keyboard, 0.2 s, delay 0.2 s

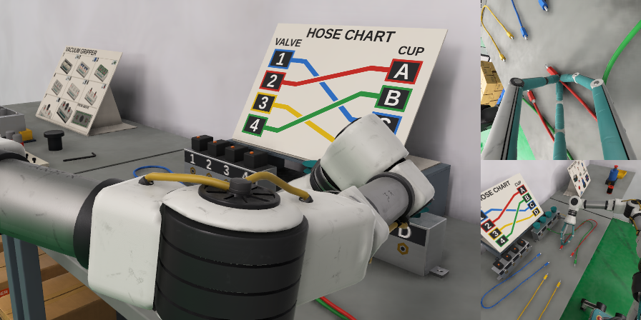R 21 396 762, -50 76 42, 58 66 -49, 4, tips 0 -10 200, 7 1 201, -8 1 201. Base. Camera 1230, 0 29 96, 100 -1 0

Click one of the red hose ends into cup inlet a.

> d1 r10 z72 thumb 0 16 -10 index -18 -10 -18 middle 18 -11 -18
